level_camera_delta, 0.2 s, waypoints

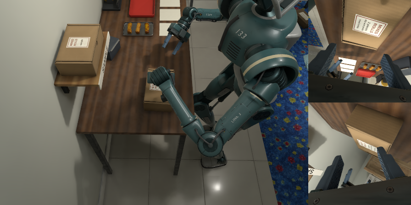R 65 926 920, -51 53 -68, 76 64 -7, 60. L 21 883 687, 5 82 57, -100 1 8, 80. Base. Camera 1078, -1 84 54, 100 2 0

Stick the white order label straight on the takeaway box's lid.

done
